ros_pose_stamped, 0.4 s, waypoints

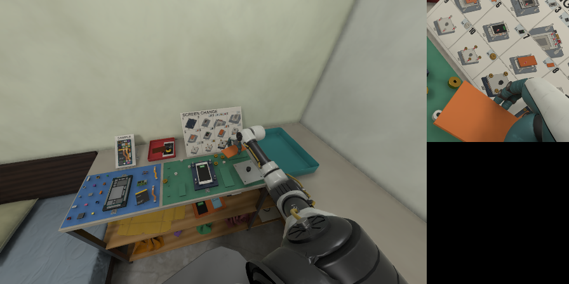R 543 -495 87, 5 0 -100, 100 4 5, 68, tips 15 6 124, 24 89 125, 6 89 125, -10 42 56, -22 42 51. Base. Head -32 40. Camera 71 -51 695, 64 -40 -66, -52 -85 1
pose: {position: {x: 0.5434, y: -0.4952, z: 0.0869}, orientation: {x: 0.694, y: 0.720, z: 0.017, w: 0.020}}
gripper: {position: 0.0675}
thumb: {thumb_x: 0.0154, thumb_y: 0.0065, thumb_z: 0.1243}
index: {index_x: 0.0240, index_y: 0.0889, index_z: 0.1251}
middle: {middle_x: 0.0064, middle_y: 0.0891, middle_z: 0.1253}
ring: {ring_x: -0.0104, ring_y: 0.0421, ring_z: 0.0564}
little: {little_x: -0.0220, little_y: 0.0418, little_z: 0.0512}
base: {forward: 0.0000, left: 0.0000, turn_left: 0.000}
head: {pan: -0.551, tilt: 0.698}

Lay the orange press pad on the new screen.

pose: {position: {x: 0.5355, y: -0.3928, z: 0.1142}, orientation: {x: 0.469, y: 0.883, z: 0.023, w: 0.010}}
gripper: {position: 0.0526}
thumb: {thumb_x: 0.0161, thumb_y: 0.0196, thumb_z: 0.1240}
index: {index_x: 0.0236, index_y: 0.0833, index_z: 0.1253}
middle: {middle_x: 0.0063, middle_y: 0.0827, middle_z: 0.1249}
ring: {ring_x: -0.0107, ring_y: 0.0423, ring_z: 0.0563}
little: {little_x: -0.0213, little_y: 0.0410, little_z: 0.0515}
head: {pan: -0.548, tilt: 0.698}
